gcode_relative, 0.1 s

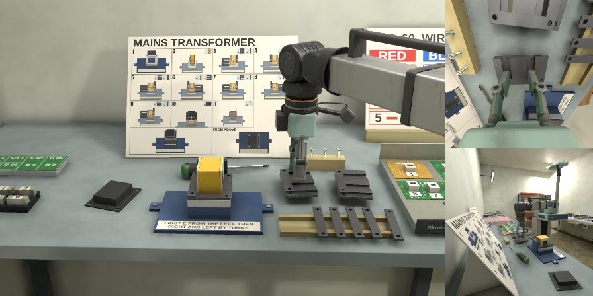R 470 -614 50, 0 0 -100, -7 100 0, 35. Base. Camera 566 285 505, 6 -91 -41, -100 -6 -2

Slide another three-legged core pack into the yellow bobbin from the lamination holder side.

G91 G1 X0.0 Y0.0 Z-3.5
